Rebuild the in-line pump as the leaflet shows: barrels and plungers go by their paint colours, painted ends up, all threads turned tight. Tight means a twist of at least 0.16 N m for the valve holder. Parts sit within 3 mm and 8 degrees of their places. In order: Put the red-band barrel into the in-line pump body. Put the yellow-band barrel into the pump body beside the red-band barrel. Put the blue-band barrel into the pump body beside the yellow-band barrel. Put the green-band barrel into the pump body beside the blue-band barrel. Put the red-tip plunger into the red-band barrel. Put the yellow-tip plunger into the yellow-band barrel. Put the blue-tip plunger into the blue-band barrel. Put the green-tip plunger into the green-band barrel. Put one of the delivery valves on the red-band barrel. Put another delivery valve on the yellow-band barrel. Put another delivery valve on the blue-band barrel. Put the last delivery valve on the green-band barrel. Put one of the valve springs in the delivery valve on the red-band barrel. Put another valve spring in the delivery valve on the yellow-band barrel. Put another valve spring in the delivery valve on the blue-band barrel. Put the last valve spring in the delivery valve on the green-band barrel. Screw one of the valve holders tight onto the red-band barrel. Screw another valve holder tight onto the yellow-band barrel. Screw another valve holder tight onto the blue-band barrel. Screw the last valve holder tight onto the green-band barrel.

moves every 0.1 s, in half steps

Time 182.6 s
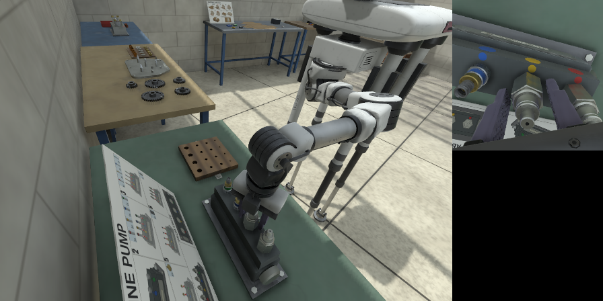C540 R526616322499600500588501452044e601561371

R500500500498394500500
R500500500500394500500
R500500498500392500500
R500498500500392500500
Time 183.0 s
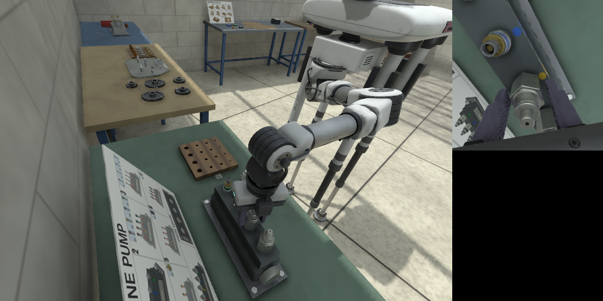C540 R526616322499600499598501520044e601558371

R500500500500394500500
R500500500500394500500
R500500500500394500500
R500498502500410500500
